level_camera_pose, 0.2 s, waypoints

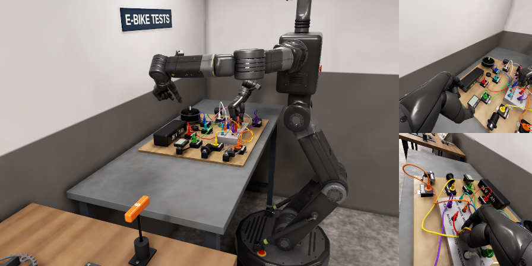R 193 517 1535, 9 97 -22, -91 -1 -42, 0, tips 16 38 124, 17 56 126, 6 44 68, -10 41 60, -21 40 54. L -106 307 1218, 45 82 36, 63 0 -78, 26, tips 15 -18 124, 15 -75 125, 6 -43 75, -10 -40 66, -21 -39 60. Base. Camera 1421, -1 35 94, 100 2 0
R548629634509597478409499458000t500500500i500500500m500500500r500500500l500500500 L474577555545582536563500422026t500500500i500500500m500500500r500500500l500500500 B500500500

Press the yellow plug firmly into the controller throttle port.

R549631634510597478409500459001t500504499i501495498m500500501 L473577555545582536563500422026l500499500
